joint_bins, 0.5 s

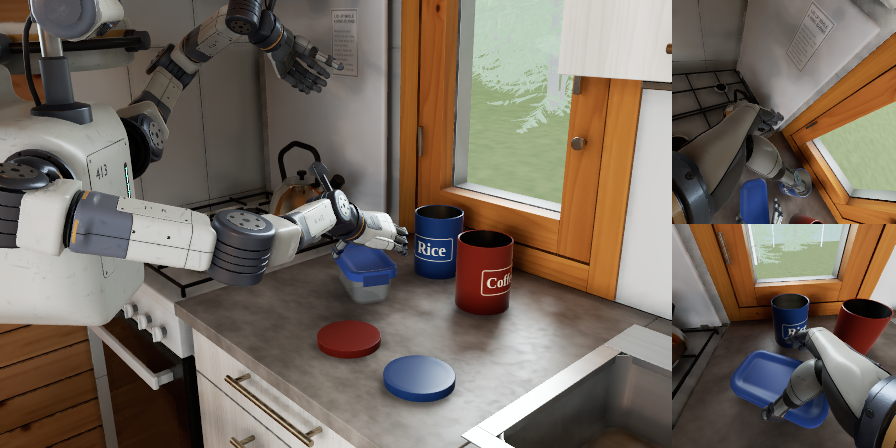R joints 73 -12 -90 61 52 -31 75, 451 308 90, -18 62 -76, 91 40 11, 96, tips 15 -15 121, 21 109 122, 4 110 123, -12 110 119, -28 108 99. L joints 15 109 25 121 -109 107 -21, 376 427 413, 85 17 -51, 34 -90 27, 96, tips 15 12 123, 21 -106 124, 4 -106 125, -13 -107 122, -28 -104 102. Torso joints 622. Camera 507 -868 534, -9 94 -32, 100 9 -2

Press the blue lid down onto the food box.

128 122 128 130 111 119 141 201 128 130 128 128 116 128 128 117 128 128 117 128 128 126 130 128 128 128 128 128 128 128 255 128 128 128 128 128 128 128 128 128 128 128 128 128 128 128 128
